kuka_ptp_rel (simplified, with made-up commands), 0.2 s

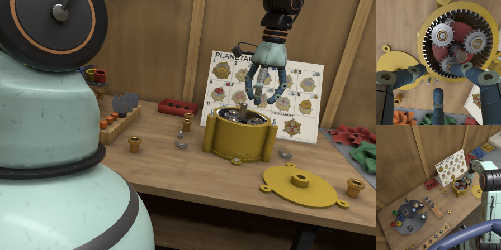R joints 41 29 93 8 52 -26, 391 -343 180, 1 1 -100, 94 -34 0, 44, tips 0 -30 146, 26 15 146, -26 15 146. Torso joints 268. Base. Camera -334 -211 342, 93 7 -35, 12 -99 12

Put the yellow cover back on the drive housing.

PTP_REL {A1 5.03, A2 0.49, A3 1.13, A4 0.34, A5 -0.94, A6 4.32}
GRIP(48.7)
SET_thumb({thumb_x 0.0, thumb_y -1.0, thumb_z 0.0})
SET_index({index_x 1.5, index_y 1.0, index_z 0.0})
SET_middle({middle_x -1.2, middle_y 0.2, middle_z 0.0})
